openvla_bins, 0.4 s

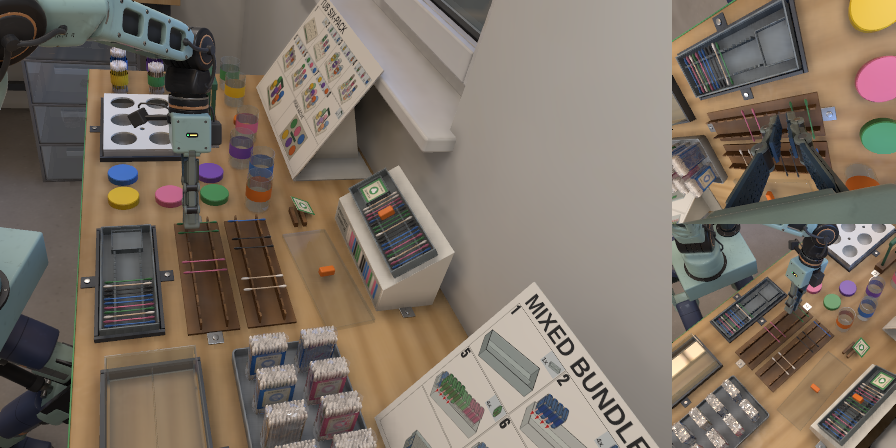R -253 -15 970, -7 93 35, -33 -36 87, 11. Camera 701, 18 -76 -63

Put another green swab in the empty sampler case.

134 128 143 128 128 128 20
